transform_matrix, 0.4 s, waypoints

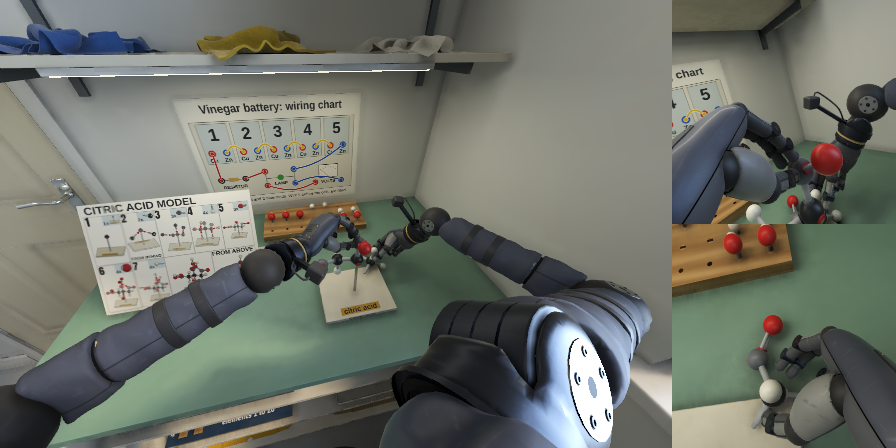R 403 -488 58, 27 65 -71, 55 -71 -44, 44, tips 15 17 124, 24 77 125, 7 76 126, -10 40 66, -21 39 60. L 381 -345 226, -15 -73 -67, -40 66 -63, 4, tips 15 -37 125, 23 -56 125, 7 -57 125, -10 -41 66, -22 -39 60. Base. Head -42 38. Camera 114 -58 582, 58 -52 -62, -67 -74 0
right matrix: 0.791 0.550 0.269 0.403 0.273 -0.710 0.649 -0.488 0.548 -0.440 -0.712 0.058; gripper: 0.044; thumb: 0.015 0.017 0.124; index: 0.024 0.077 0.125; middle: 0.007 0.076 0.126; ring: -0.010 0.040 0.066; little: -0.021 0.039 0.060
left matrix: -0.905 -0.399 -0.149 0.381 -0.173 0.665 -0.727 -0.345 0.389 -0.632 -0.670 0.226; gripper: 0.004; thumb: 0.015 -0.037 0.125; index: 0.023 -0.056 0.125; middle: 0.007 -0.057 0.125; ring: -0.010 -0.041 0.066; little: -0.022 -0.039 0.060
base: 0.000 0.000 0.000
head: -0.732 0.669

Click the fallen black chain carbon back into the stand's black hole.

right matrix: 0.794 0.544 0.273 0.406 0.266 -0.714 0.647 -0.479 0.547 -0.441 -0.712 0.039; middle: 0.007 0.076 0.125; little: -0.021 0.039 0.059
left matrix: -0.905 -0.399 -0.149 0.380 -0.173 0.664 -0.727 -0.345 0.389 -0.632 -0.670 0.226; gripper: 0.005; thumb: 0.015 -0.037 0.124; middle: 0.007 -0.056 0.125; little: -0.021 -0.039 0.060
head: -0.730 0.669
